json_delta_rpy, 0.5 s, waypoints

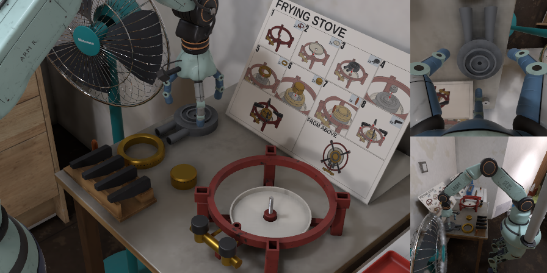R 510 235 56, 0 1 -100, 28 96 1, 114, tips 0 -65 147, 56 32 147, -56 33 147. Base. Camera 4 -892 909, 34 72 -61, 90 -43 -1

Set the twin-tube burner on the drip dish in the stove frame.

{"arm": {"position": {"x": 0.2, "y": 2.7, "z": -38.1}, "thumb": {"thumb_x": 0.0, "thumb_y": 0.0, "thumb_z": -0.1}, "index": {"index_x": -0.3, "index_y": 0.5, "index_z": 0.1}, "middle": {"middle_x": -0.3, "middle_y": 0.3, "middle_z": -0.1}}, "base": {"forward": -0.6, "left": -0.1, "turn_left": 0.0}}
